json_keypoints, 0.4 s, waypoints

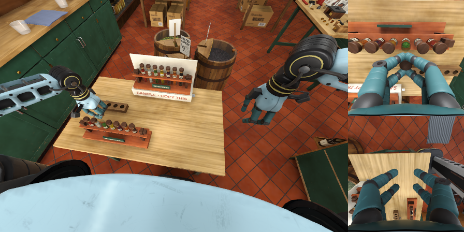R 384 -220 312, 0 0 -100, -100 2 0, 30, tips 19 -23 131, 19 23 131, -19 23 131, -19 -23 131. L 375 416 175, 0 0 -100, 0 100 0, 0, tips 19 4 131, 19 -6 132, -19 -5 130, -19 5 130. Base. Head 9 59. Camera 119 11 687, 50 8 -86, 16 -99 0
{"right": {"points": [383.8, -220.1, 431.8, 408.9, -220.7, 311.8, 358.8, -219.9, 311.8], "thumb": [18.5, -23.1, 130.9], "index": [18.6, 23.2, 131.1], "middle": [-18.6, 23.0, 131.2], "ring": [-18.6, -22.8, 131.0]}, "left": {"points": [374.9, 416.0, 295.3, 375.3, 426.2, 175.3, 375.2, 406.2, 175.3], "thumb": [19.0, 3.8, 130.5], "index": [18.6, -6.3, 131.6], "middle": [-18.6, -5.5, 129.6], "ring": [-18.6, 5.1, 129.6]}, "base": [0.0, 0.0, 0.000], "head": [0.158, 1.037]}

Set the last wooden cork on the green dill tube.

{"right": {"points": [383.8, -220.1, 431.8, 408.7, -220.6, 311.8, 359.2, -219.8, 311.8], "thumb": [18.5, -22.9, 130.9], "index": [18.6, 23.6, 131.3], "middle": [-18.6, 22.4, 130.4], "ring": [-18.6, -22.4, 130.4]}, "left": {"points": [358.8, 416.4, 292.6, 359.1, 426.5, 172.6, 359.1, 406.5, 172.5], "thumb": [18.2, -10.2, 122.6], "index": [18.6, 17.3, 117.5], "middle": [-18.6, 13.2, 119.0], "ring": [-18.6, -13.7, 118.9]}, "base": [-0.1, -0.2, 0.000], "head": [0.160, 1.037]}
